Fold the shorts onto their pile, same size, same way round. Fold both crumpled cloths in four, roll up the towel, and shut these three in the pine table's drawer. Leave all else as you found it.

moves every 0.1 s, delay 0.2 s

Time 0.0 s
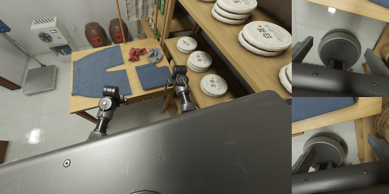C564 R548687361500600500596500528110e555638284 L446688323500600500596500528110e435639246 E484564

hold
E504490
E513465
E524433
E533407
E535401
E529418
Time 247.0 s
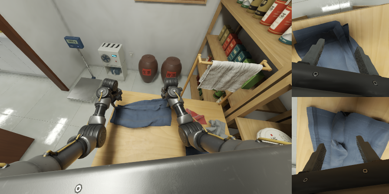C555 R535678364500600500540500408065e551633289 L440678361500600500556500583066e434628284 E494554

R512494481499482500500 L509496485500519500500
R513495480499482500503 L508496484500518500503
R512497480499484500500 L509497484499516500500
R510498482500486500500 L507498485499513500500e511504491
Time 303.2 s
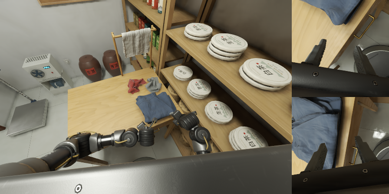C554 R546680333489586550564545437060e564644231 L494680314496586550566540436059e420632276 E494554

hold
hold
hold
hold
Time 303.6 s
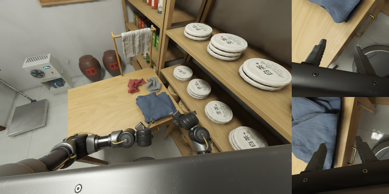C555 R546680333489586549565543438060e567644232 L492680313498587550567538436059e416633275 E494554

L500500500
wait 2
R500500500500498499500 L494500501500498499503
R500500500499496498497 L487500501499495498504
R501499500499493497500 L477499502498492497500
R501498501498490495497 L469499503497490496504
R501498501497487493500 L458498504497487495500
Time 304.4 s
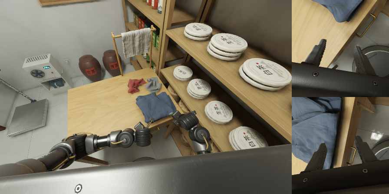C555 R546680333489587548568542440057e563644232 L489680313497587549570537439063e413633273 E494554

R501498502497486492500 L454499504497486494500
R501499501498490495500e479500517 L466499503498490496500
Re498501515
Re511501513
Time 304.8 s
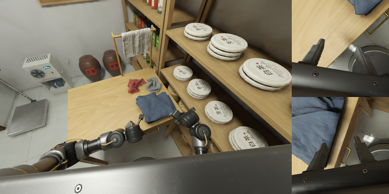C555 R546679333489589545579535449055e554645236 L476679315496589545580530448065e405635265 E494554

Re519501512
Re523500513
Re527500514 L499500500
Re532499514
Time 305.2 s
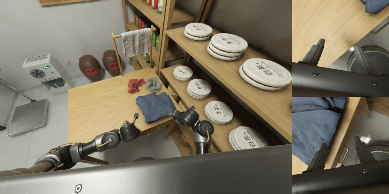C555 R546679333489589544581534452055e556645241 L472679315495589545582529451065e403635262 E494554

Re537497515
Re542494516
Re545491517
Re547488518
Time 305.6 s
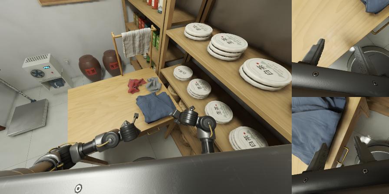C554 R547678333489589544581533452055e569645246 L472679315495589545582529451065e403635262 E494554

Re547486520
Re546483522
Re544480525
Re542477526
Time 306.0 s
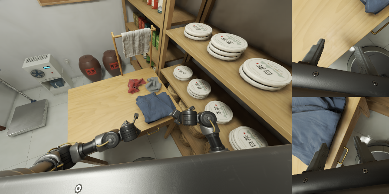C555 R546679333489589544581533452055e586641253 L472679315495589545582529451065e403635262 E494554

R500500499e539475528
Re535474529
R500500499499499500497e530474530 L499500500500499500503
R501500500499495498500e520477528 L486499501499495498500
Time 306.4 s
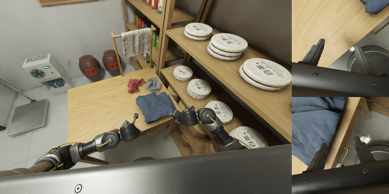C555 R546679333489589544581533452055e602633263 L472679315495589545582529451065e403635262 E494554

R501499501498490495495e510482529 L468498503497490496505
R501498501497486493500 L452498504496486494500
R502497501496484492497e499487529 L447498504496484493503
R503498500496483492500e501484530 L445498504496483493500
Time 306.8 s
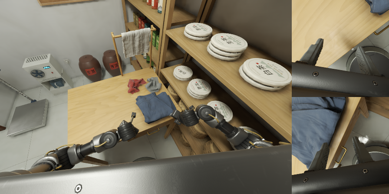C555 R546679333489590541586529458050e610623276 L465679316494591542587525457070e400637252 E494554

R504498501496483492500e503480531 L447498505496483493500
R504499501496484492500e501481530 L448498505496483494500
R504498502496484492495e499480529 L447497506497483494505
R503498501496484491500e498481529 L446498505497483494500
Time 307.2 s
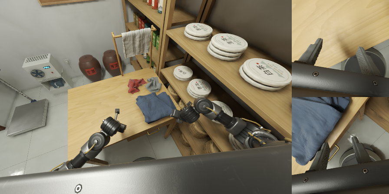C554 R548678334491593535596518477047e611617287 L445678318495593535596514476073e409642232 E494554

R502497501497483491500e498481527 L446498505496483494500
R499500500500500500500 L509500500501503501500
hold
hold
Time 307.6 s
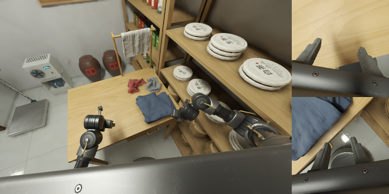C554 R548678334492595532598513486042e611615291 L425677319496595530600505496078e421644228 E494554

hold
hold
L500501500
B500500505
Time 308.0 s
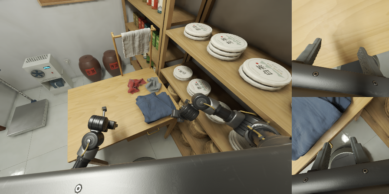C554 R548678334492595532598513486042e611615290 L435677318496594533599509486078e414644228 E494554

B500500513
B500500524
L498501500 B500500534
R498500501 B500500543
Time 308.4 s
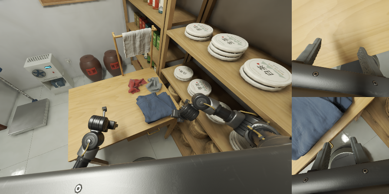C554 R548678334492594532598513486042e610615291 L435677318496594533599509486078e414644228 E494554

B500500551
L500499499 B500500558
B500500565
R498500500 B500500572
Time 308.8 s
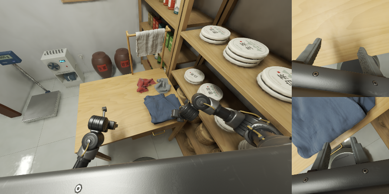C555 R548678334492595532598513486042e611615290 L435678318496594533599509486078e415644228 E494554

L499500500 B500500578
B500500581
B500500584
B500500586
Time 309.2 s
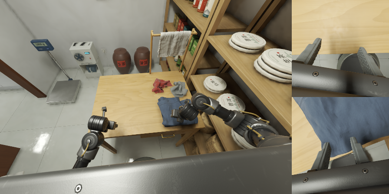C555 R548678334492595532598513486042e608615294 L435678318496594533599509486078e415644225 E494554

R500499500500499500500 B500500588
B500500586
B500500586
B500500583
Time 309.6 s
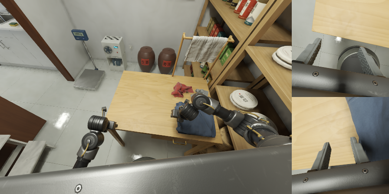C555 R548678334492595532598513486042e611615291 L435678318496594533599509486078e415644228 E494554

B500500579
B500500576
B501500569
R501500499 B501500563
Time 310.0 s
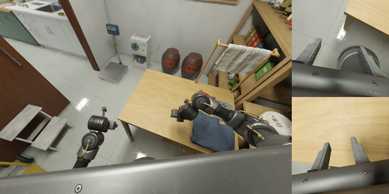C555 R548678334492595532598513487042e611615291 L435678318496594533599509486078e415644228 E494554

B500500556
B500500548
B500500539
B500500529
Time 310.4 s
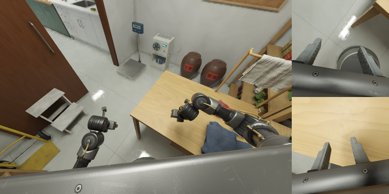C555 R548678334492595532598513487042e611615290 L435678318496594533599509486078e415644227 E494554

R501500500500501500500 L501500501 B500500520
B500500511
R501500500 B501500500
L501500500 B505500488
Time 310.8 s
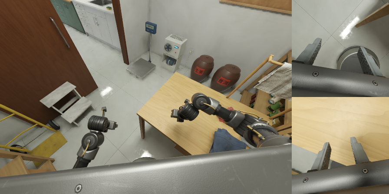C554 R548678334492595532598513487042e611615291 L435678318496594533599509486078e415644228 E494554

B510500475
R502501500 B515499463
L501500503 B519499452
B524499443
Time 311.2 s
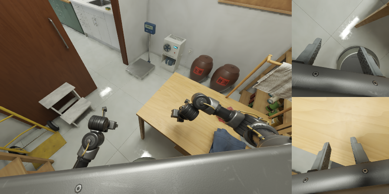C554 R548678334492594532598513486042e611615291 L435678319496594533599509486078e415644229 E494554

B527498436
B530498428
R501500500 L501500500 B532498422
B533497420
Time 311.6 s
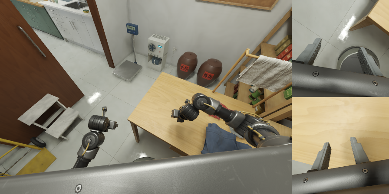C554 R549678334492595532598513486042e611615290 L435678318496594533599509486078e415644228 E494554

R501500500 B534497416
B533497419
B532497423
B531497425
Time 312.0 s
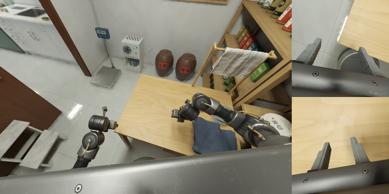C555 R549678333492595532598513486042e612615290 L436678318496594533599509486078e415644228 E494554

B529498431
B525498440
B522498447
B517499457
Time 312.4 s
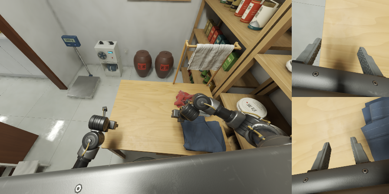C555 R549678333492595532598513486042e611615290 L435678318496594533599509486078e414644228 E494554

R499499499 B513499469
L499500498 B507499481
hold
R498499500 L498500498
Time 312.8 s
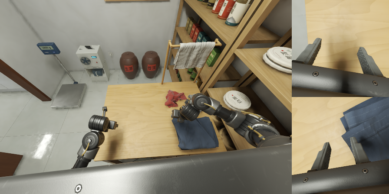C555 R548678333492595532598513486042e611615289 L435678318496594533599509486078e414644228 E494554

R499499499 L499499499
hold
hold
hold
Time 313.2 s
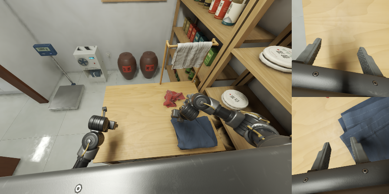C554 R548678334492595532598513486042e611615291 L435678318496594533599509486078e415644228 E494554

hold
hold
B500500500
E495500
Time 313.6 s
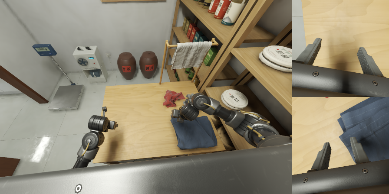C555 R548678334492595532598513486042e611615290 L435678318496594533599509486078e415644228 E494554

E489500
E486500
hold
hold
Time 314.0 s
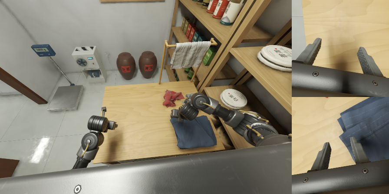C555 R547678334492595532598513488042e610615292 L434678317495594533599509488078e415644227 E494554

hold
hold
hold
hold
hold
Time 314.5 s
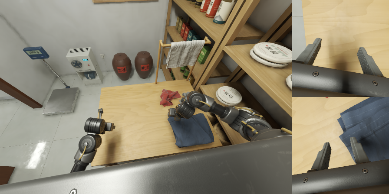C555 R543678336491595531599513491042e608615296 L431678315494594533599509491078e415644224 E491554

E494498
E474493
E443483
E408473
E378463
E358457
